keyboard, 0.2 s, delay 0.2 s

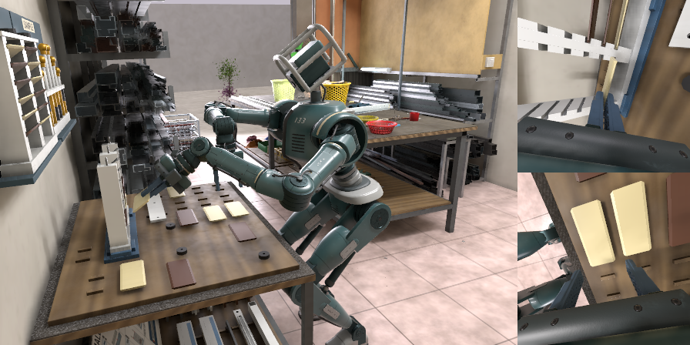R -118 434 1247, 3 100 -2, -96 3 -29, 70. L -337 376 1022, -80 56 -24, 54 83 15, 4. Base. Camera 532, -1 30 95, 100 3 0

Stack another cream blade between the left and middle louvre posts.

L> x4
